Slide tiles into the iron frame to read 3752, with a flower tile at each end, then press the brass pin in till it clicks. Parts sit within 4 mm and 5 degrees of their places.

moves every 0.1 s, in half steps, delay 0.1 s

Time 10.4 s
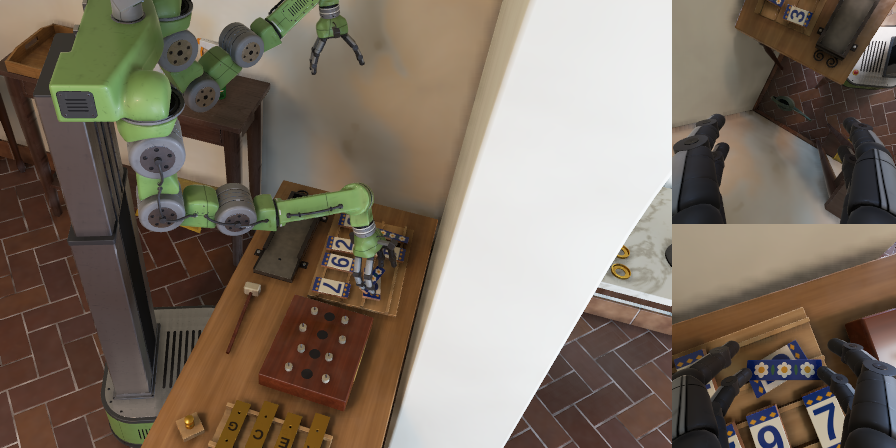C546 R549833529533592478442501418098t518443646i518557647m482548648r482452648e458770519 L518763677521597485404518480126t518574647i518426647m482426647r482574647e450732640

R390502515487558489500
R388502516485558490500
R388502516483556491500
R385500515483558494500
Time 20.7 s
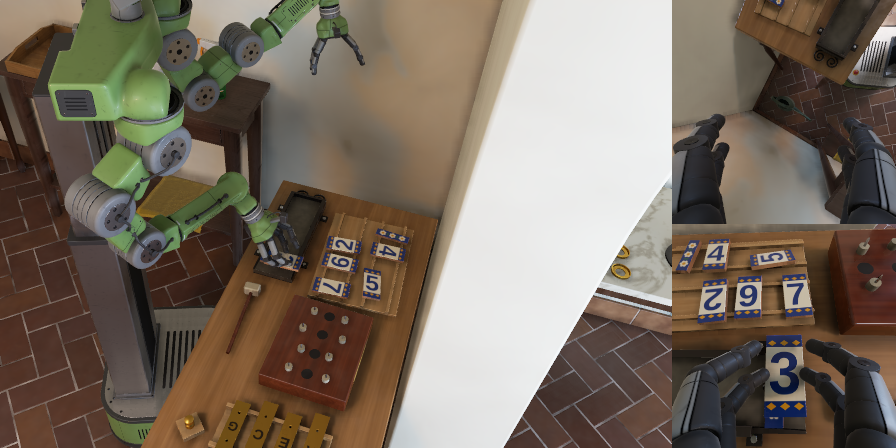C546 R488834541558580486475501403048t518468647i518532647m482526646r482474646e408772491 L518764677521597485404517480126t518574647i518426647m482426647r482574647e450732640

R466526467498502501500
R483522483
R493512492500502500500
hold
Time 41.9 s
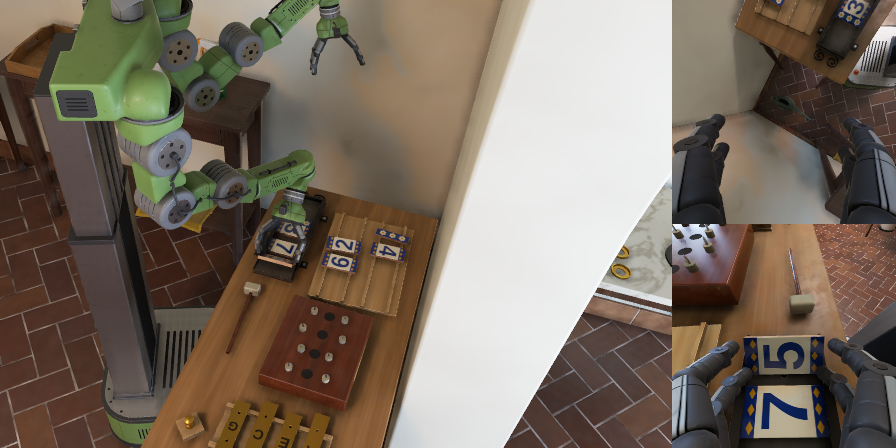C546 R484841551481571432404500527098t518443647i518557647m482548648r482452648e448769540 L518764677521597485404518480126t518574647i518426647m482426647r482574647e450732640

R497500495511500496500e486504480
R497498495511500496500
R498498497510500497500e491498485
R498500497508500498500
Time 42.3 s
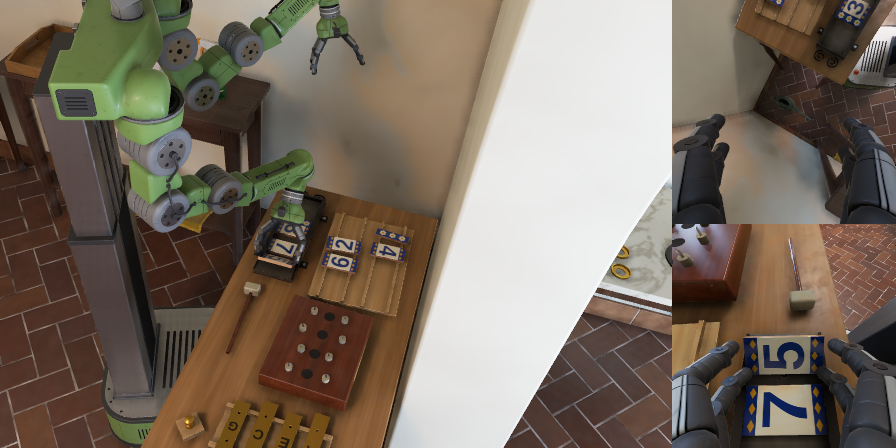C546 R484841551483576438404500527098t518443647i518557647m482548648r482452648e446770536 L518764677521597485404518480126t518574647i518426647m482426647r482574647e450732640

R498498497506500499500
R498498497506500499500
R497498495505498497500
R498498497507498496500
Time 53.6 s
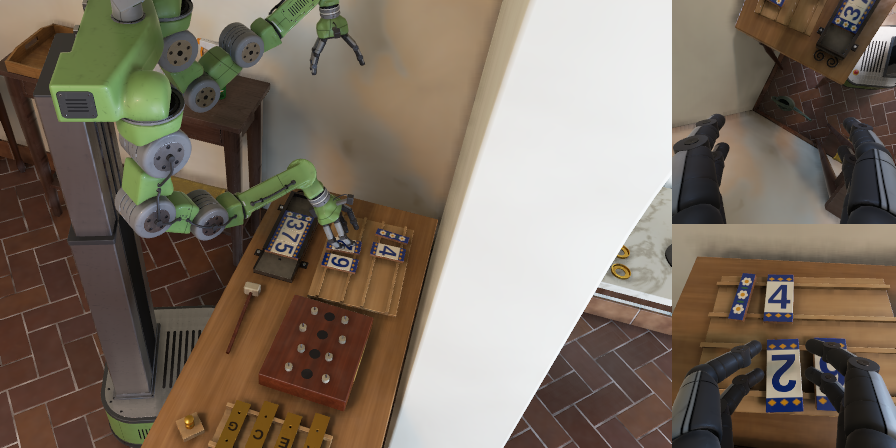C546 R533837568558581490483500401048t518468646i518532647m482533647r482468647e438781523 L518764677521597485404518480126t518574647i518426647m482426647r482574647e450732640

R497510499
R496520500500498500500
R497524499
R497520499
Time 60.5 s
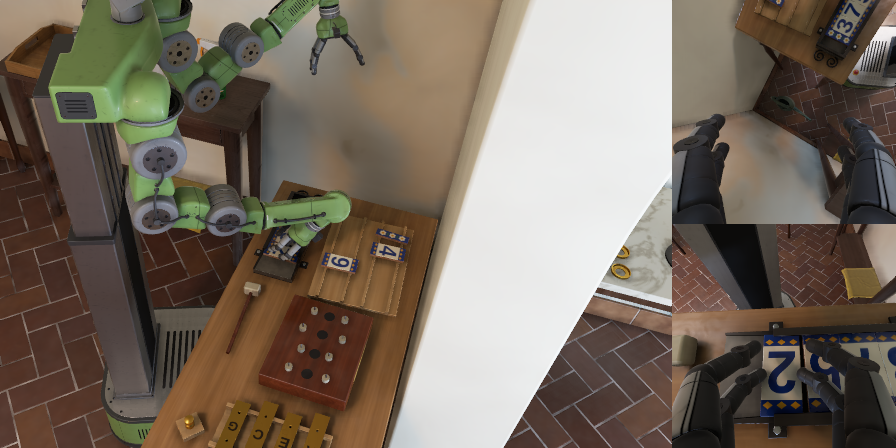C546 R485842560443581515528502596050t518467646i518533647m482523646r482471646e451773521 L518764677521597485404518480126t518574647i518426647m482426647r482574647e450733640

Rm500516500r500486500
Rm500517500r500499500
Rm500518500r500506501
Rr500508501
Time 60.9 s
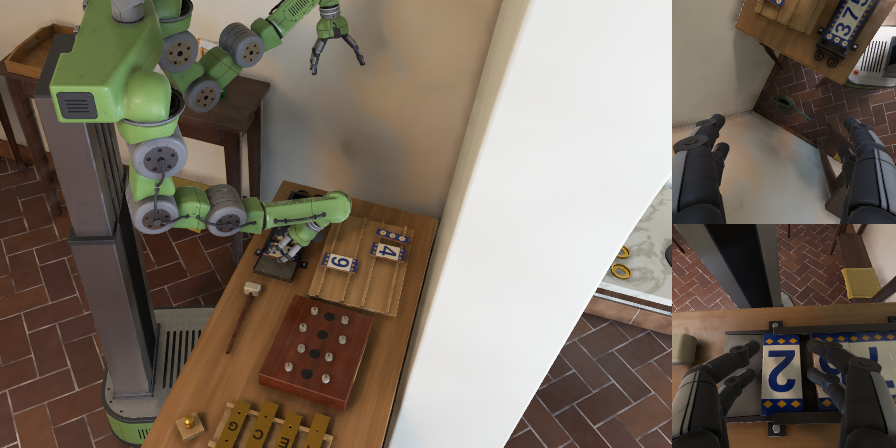C546 R485842560444581516528501596051t518466646i518534647m482538645r482459646e451773521 L518764677521597485404518480126t518574647i518426647m482426647r482574647e450732640

Rm500506501r500505500
Rm500495502
hold
hold
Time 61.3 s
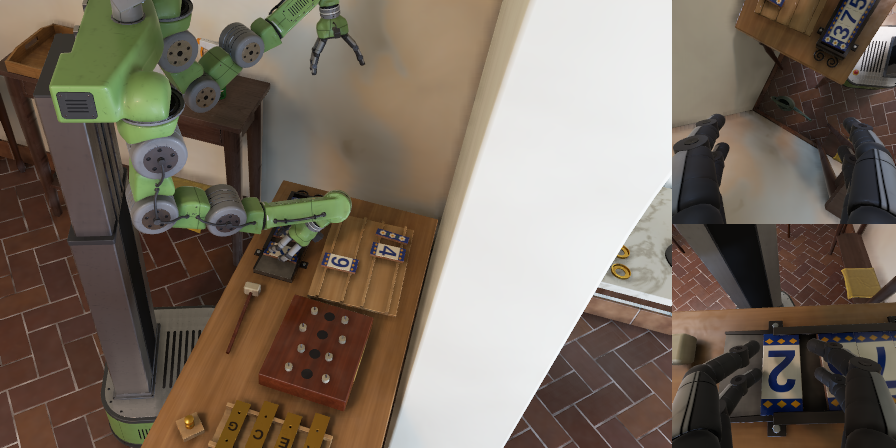C546 R485842560444581516528501596052t518466646i518534647m482543647r482465647e451773521 L518764677521597485404518480126t518574647i518426647m482426647r482574647e450732640

hold
R498486497
R498472497
R498458497
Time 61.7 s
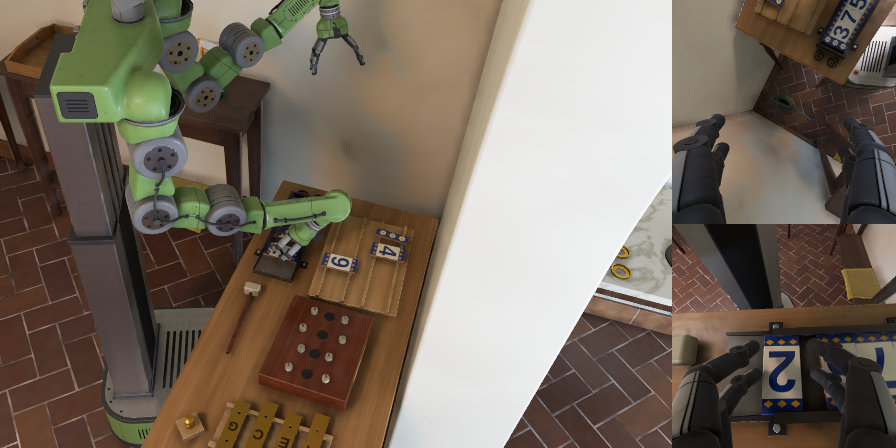C546 R485841559444581516528501596052t518466646i518534647m482539647r482466647e451773521 L518764677521597485404518480126t518574647i518426647m482426647r482574647e450732640

R499450498
R499458498
R499472498
R496488498501500502500
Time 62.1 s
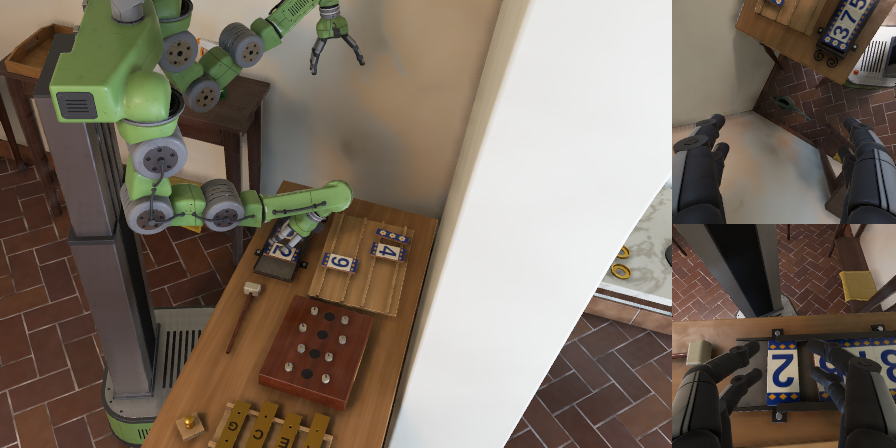C546 R485832559444581516528501596052t518466646i518534647m482539647r482466647e450768520 L518764677521597485404518480126t518574647i518426647m482426647r482574647e450732640

hold
hold
R499498498
hold
R501498497 B500501499
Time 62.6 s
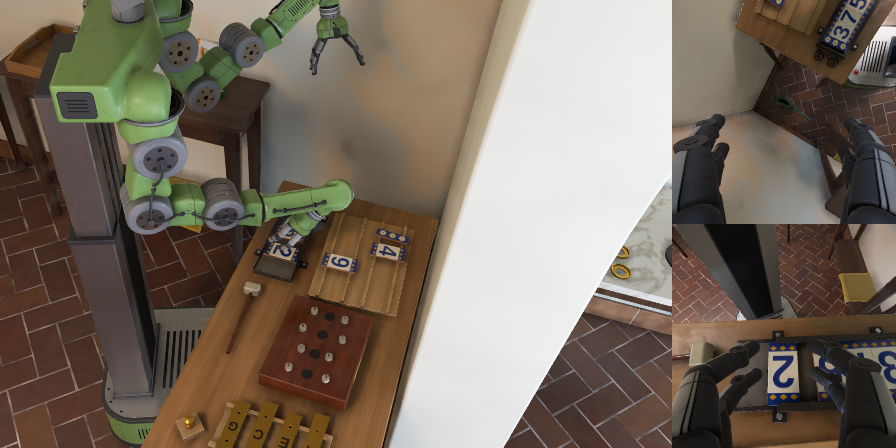C546 R485831559443581516529501596052t518466646i518534647m482539647r482466647e450767520 L518764677521597485404518480126t518574647i518426647m482426647r482574647e450732640

B499502498
R502500496500498500500 B498503497
R502500496 B498504496
R504498495500498500500 B497505494
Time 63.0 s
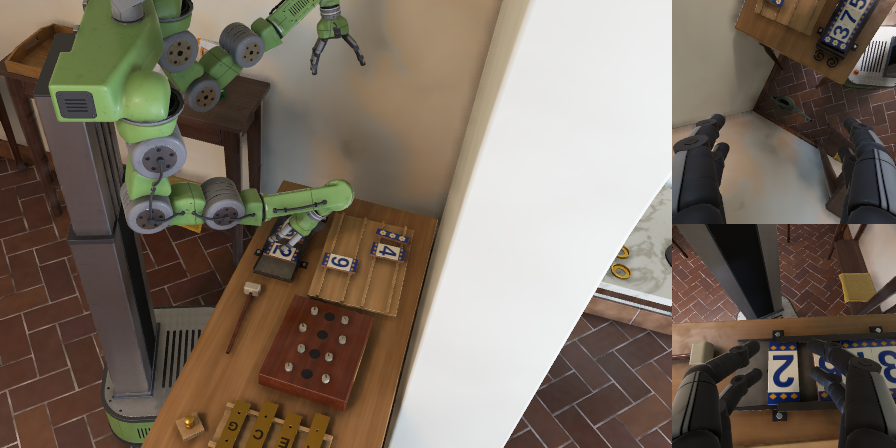C546 R485831559443581516528501596052t518466646i518534647m482539647r482466647e450767521 L519764677521597485404518480126t518574647i518426647m482426647r482574647e450732641

R506498494500496500500 B496507493
R508500493 B496508492
R509500492499496498500 B496509491
R512500493499496498500 B495510489
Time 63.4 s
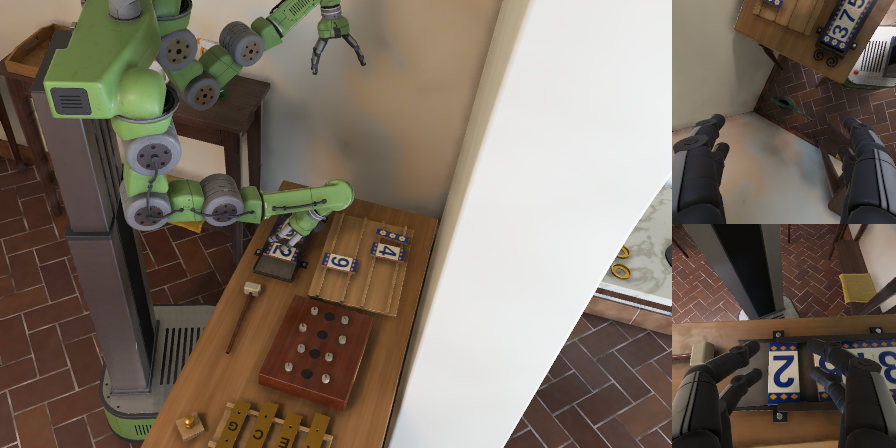C546 R485831559443581516528501596052t518466646i518534647m482539647r482466647e449766523 L519764677520597485403518483126t518574647i518426647m482426647r482574647e450732642

R514498492500496500500 B494512488
R512498493502496499500 B494513488
R512498493502494499500 B493513487
R514500492500494500500 B493513486
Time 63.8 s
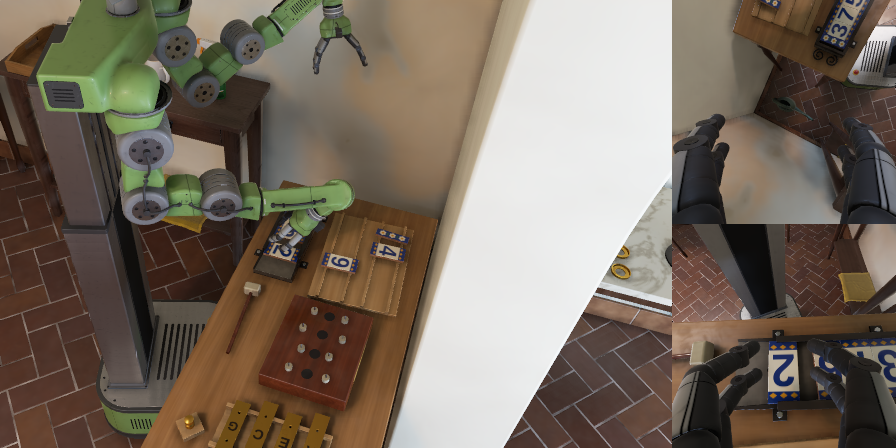C546 R485831559444581516529501596052t518466646i518534647m482539647r482466647e449765526 L521764677520597484403518486126t518574647i518426647m482426647r482574647e450732645

R515498491500494500500 B493514486
R516498488500494500500 B493515486
R516500488500494500500 B492515485
R517500490499494498500 B492515484
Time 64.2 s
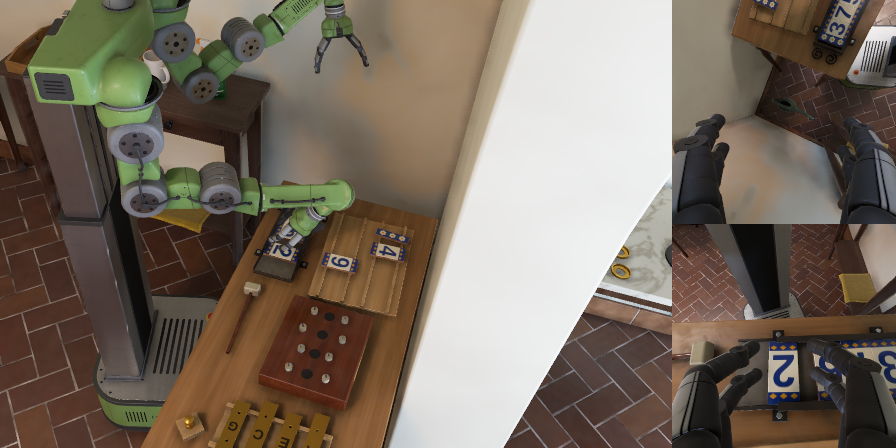C546 R485831559443581516528501596052t518466646i518534647m482539647r482466647e448763530 L522764677519597483402518490126t518574647i518426647m482426647r482574647e450732648

R517498490499494498500 B492516484
R517498490500494500500 B492516484
R517498490500494500500 B492516484
R517498490500494500500 B493515484
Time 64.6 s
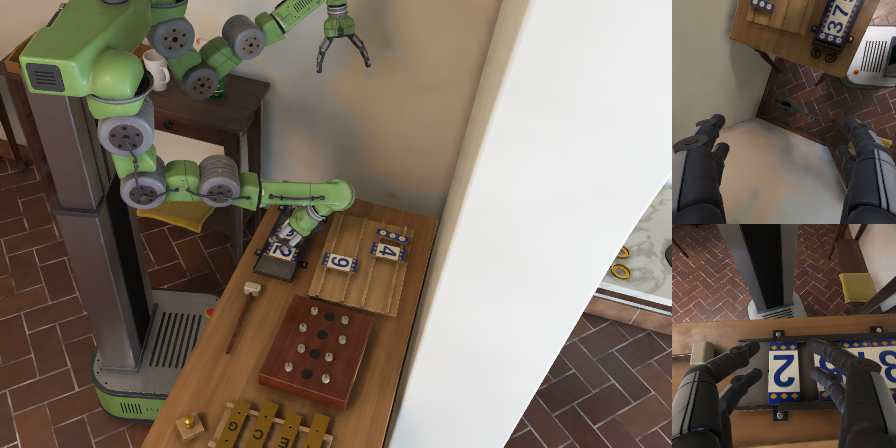C546 R485831559443581516528501596052t518466646i518534647m482539647r482466647e447762534 L523764677518597482402518494126t518574647i518426647m482426647r482574647e450732651

R516500488502494499500 B493515484
R517500490501494497500 B493515485
R513500490499494498500 B492515485
R514496492500494500500 B493514486
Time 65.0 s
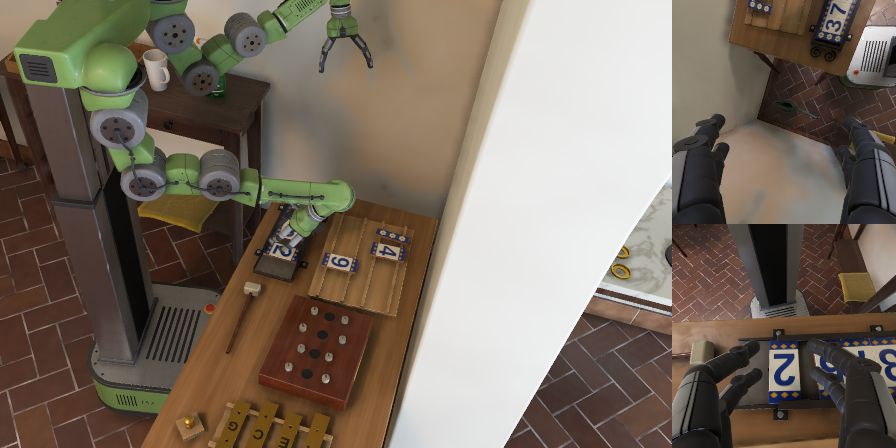C546 R486831559444581516529501596052t518466646i518534647m482539647r482466647e447760538 L525764677517597482402518499126t518574647i518426647m482426647r482574647e451732655

R512498493500494500500 B493513486
R514498492500494500500 B494513487
R511500491 B494512488
R511498491499496498500 B495511489
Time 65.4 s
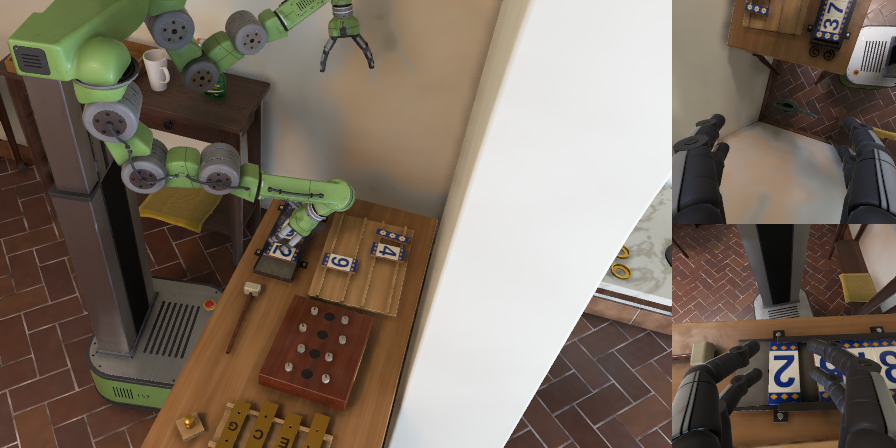C546 R485831559443581516528501596052t518466646i518534647m482539647r482466647e447758541 L526764677517597481402518503126t518574647i518426647m482426647r482574647e451733657

R509498492499496498500 B495509490
R508498493502496499500 B495509491
R506498494 B496508493
R504500495500498500500 B497506494
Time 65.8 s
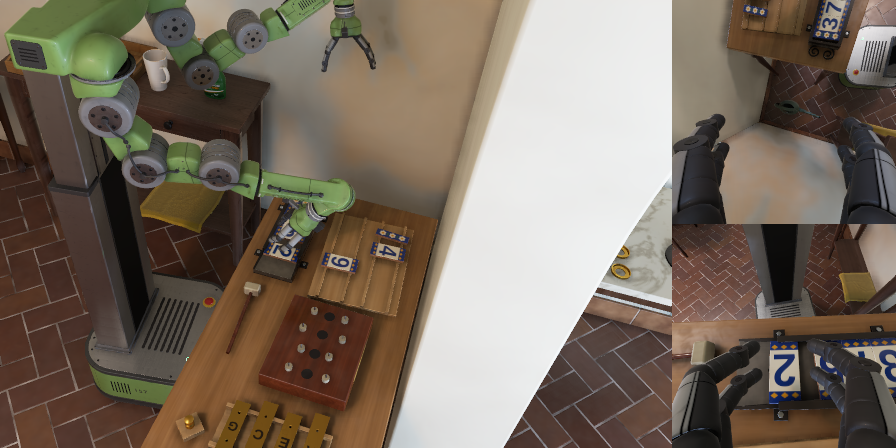C546 R485831559443581516529501596052t518466646i518534647m482539647r482466647e447757543 L527764677516597480402518506126t518574647i518426647m482426647r482574647e452732660

R504498495 B498505495
R502500496500498500500 B498504496
R500498496 B498503497
R499498498
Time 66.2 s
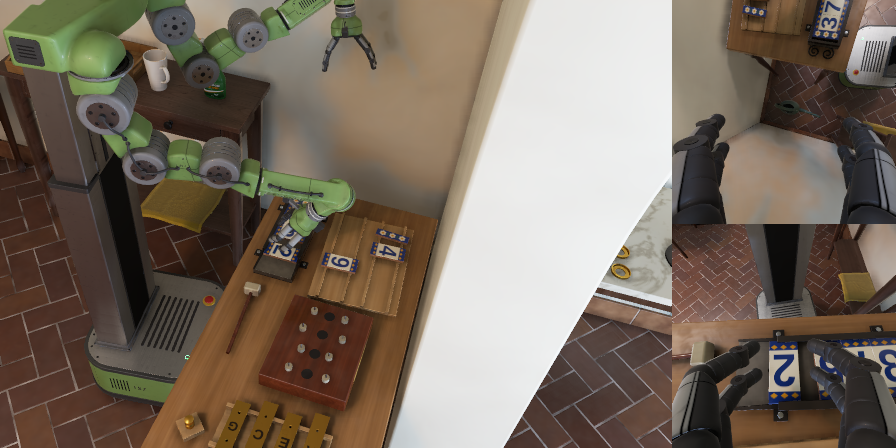C546 R485831559443581516529501596052t518466646i518534647m482539647r482466647e447757545 L528764678516597480402518507126t518574647i518426647m482426647r482574647e452732661

hold
hold
hold
hold
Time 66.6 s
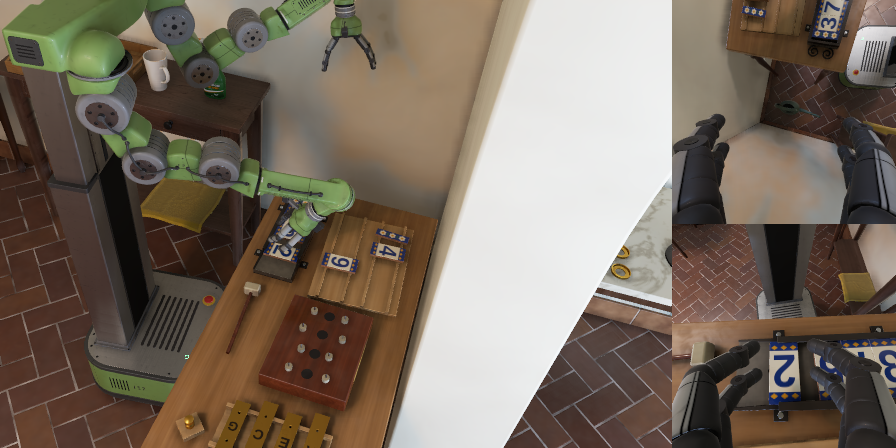C546 R485831559443581516529501596052t518466646i518534647m482539647r482466647e447757545 L528764677516597480402518507126t518574647i518426647m482426647r482574647e452732661

hold
hold
hold
R504490500501490497500t500501500i500499500m500499499r500501500
R516478500499476494500t500506500i500493500m500493499r500507500e513488513
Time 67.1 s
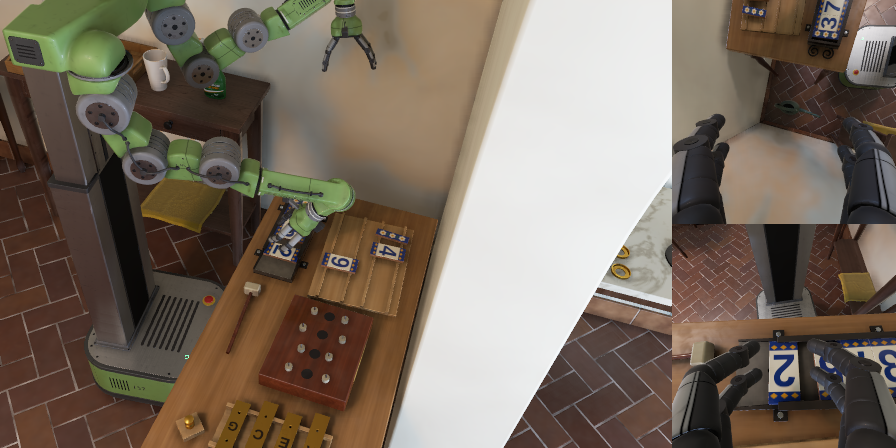C546 R485831559443581516529501596052t518466646i518534647m482539647r482466647e447757545 L528764678516597480402518507126t518574647i518426647m482426647r482574647e452732661

R531462500497458488500t500512500i500488500m500488499r500512500e519480524
R543450502498444485500t500512500i500488500m500488500r500512500
R549440503501434486500t500505500i500494500m500488500r500505500
R549438503502432485500t500503500i500496500m500495500r500504500
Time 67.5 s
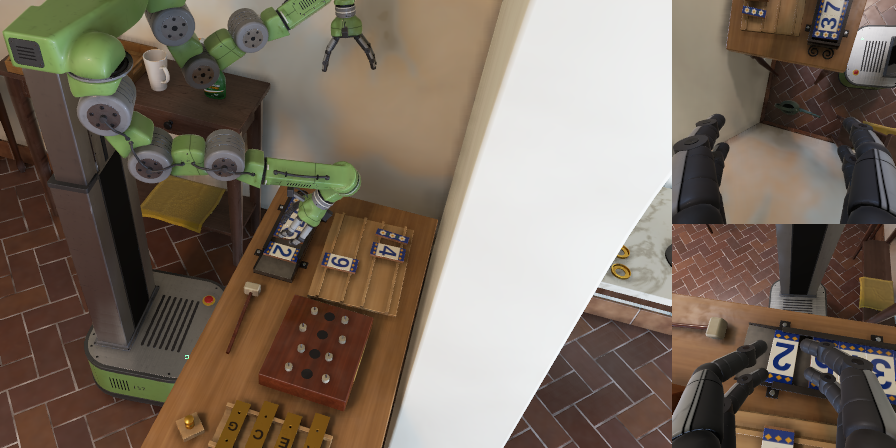C546 R492825559447585501502501600032t518476646i518524647m482529646r482475647e450752549 L528764677516597480402518507126t518574647i518426647m482426647r482574647e452733661

R549438503503430486500m500495500
R549438503504430491500t500503500i500495499m500496499r500505499
R550438505505430492500t500510497i500484495m500485496r500515495
R550438505503430493500t500501500i500498500m500498500r500502500
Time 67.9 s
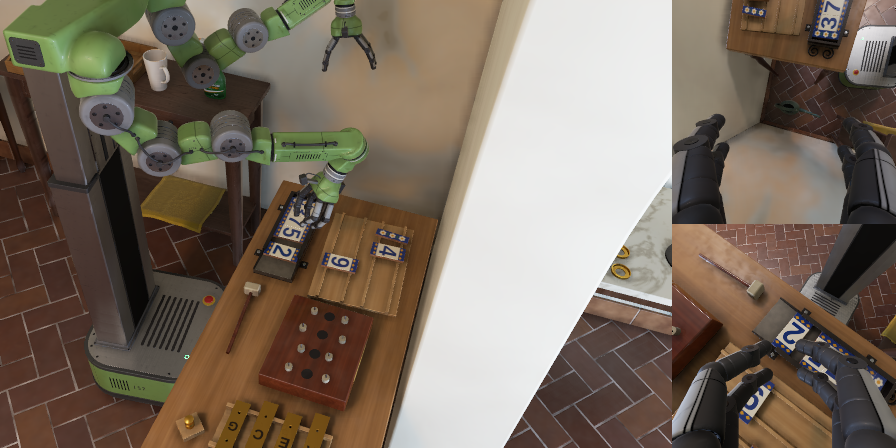C546 R503812559460589479454500589025t518480646i518520647m482522646r482479647e453743556 L528764678516597480402518507126t518574647i518426647m482426647r482574647e452733661

R551440507504428495500t500498501i500504501r500497501
R551444507503428498500
R554450508502430499500
R556460511497430499500t500499500
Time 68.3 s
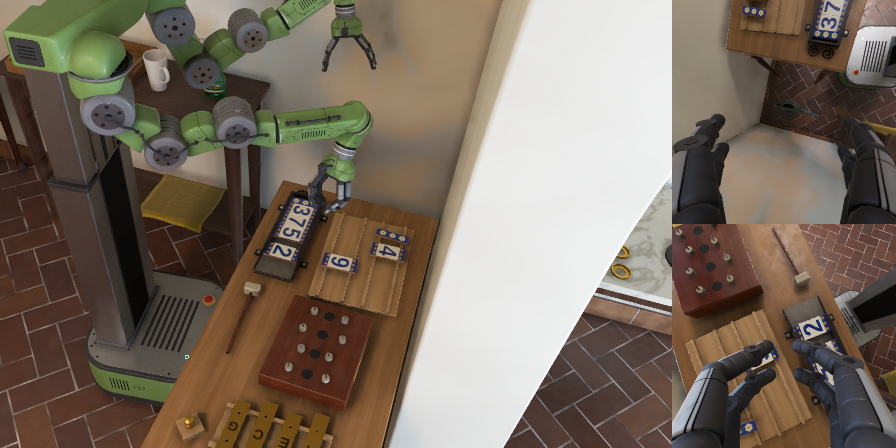C546 R515800561477591466416500555021t518481647i518518646m482519646r482481646e454737561 L528764677516597480402518507126t518574647i518426647m482426647r482574647e452733661

R560472515496430500500
R566482516496430500500
R570490519495428499500
R570496519493428497500
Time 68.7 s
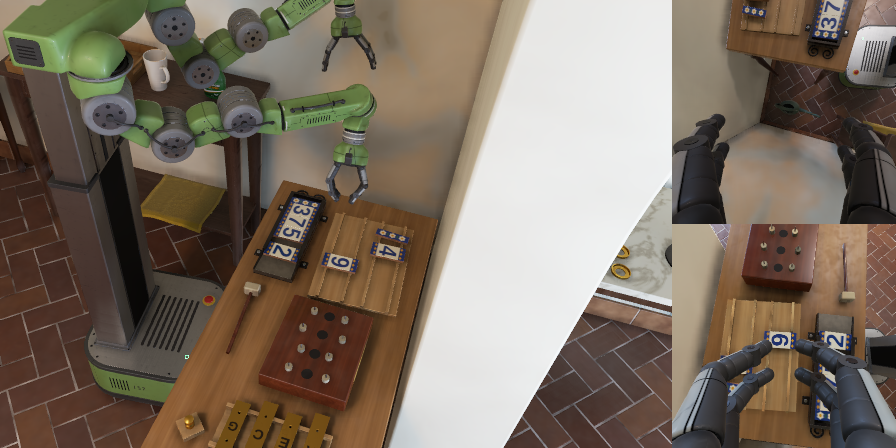C546 R529794564496590457400499507024t518480647i518520647m482520646r482480646e457733566 L528764677516597480402518507126t518574647i518426647m482426647r482574647e452733661

R569500522490430495500
R568500524489430493500
R568502527488430491500
R566502528488430488500
